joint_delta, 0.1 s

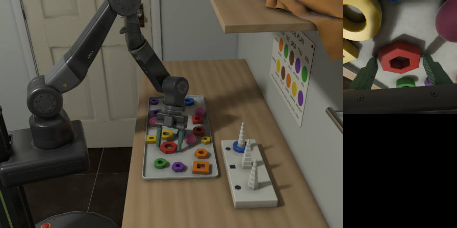R joints -1 52 99 -27 49 -30, 467 -128 822, -27 -35 -90, 79 -61 0, 72. Torso joints 463. Base. Camera 154 -1232 1619, 25 83 -50, 95 -30 -3

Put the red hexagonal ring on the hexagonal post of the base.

R499501498501502499474
